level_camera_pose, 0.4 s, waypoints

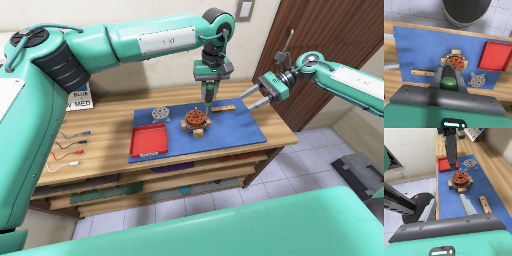R 209 346 418, -80 58 -14, -18 -1 98, 60. L 61 319 423, -1 100 -1, -99 -1 -12, 29. Base. Head -10 50. Camera 548, 0 77 64, 100 0 0
R552587355420558486482499598060 L515580356499600499401499488029 B500500500 E500500

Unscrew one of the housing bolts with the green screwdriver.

L515582356500600499409499459000
